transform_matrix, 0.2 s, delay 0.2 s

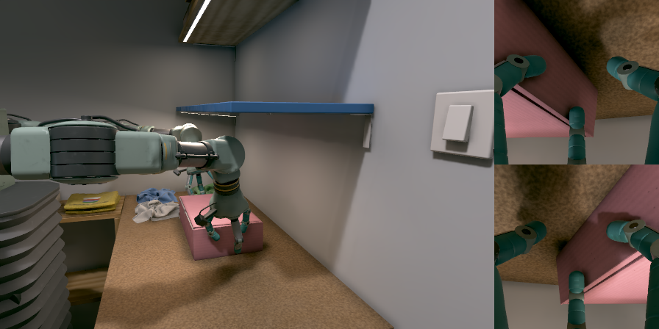R 666 -75 67, 14 32 -94, -14 94 30, 65, tips 0 -41 147, 35 20 147, -35 20 147. L 634 314 70, 19 -29 -94, -2 95 -30, 67, tips 0 41 147, 36 -21 147, -36 -20 147. Base. Camera 531 -808 385, 23 96 -17, 97 -23 1
right matrix: -0.981 -0.137 0.137 0.666 -0.088 0.945 0.316 -0.075 -0.172 0.298 -0.939 0.067; gripper: 0.065; thumb: 0.000 -0.041 0.147; index: 0.035 0.020 0.147; middle: -0.035 0.020 0.147
left matrix: -0.982 -0.018 0.187 0.634 -0.073 0.954 -0.291 0.314 -0.173 -0.299 -0.938 0.070; gripper: 0.067; thumb: 0.000 0.041 0.147; index: 0.036 -0.021 0.147; middle: -0.036 -0.020 0.147
base: 0.000 0.000 0.000

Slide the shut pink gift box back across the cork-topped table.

right matrix: -0.982 -0.130 0.138 0.666 -0.081 0.946 0.315 -0.073 -0.172 0.298 -0.939 0.068; gripper: 0.067; index: 0.035 0.025 0.146
left matrix: -0.982 -0.023 0.189 0.634 -0.079 0.954 -0.290 0.313 -0.173 -0.300 -0.938 0.070; gripper: 0.068; thumb: 0.000 0.040 0.147; index: 0.036 -0.025 0.146
base: 0.004 0.002 0.000
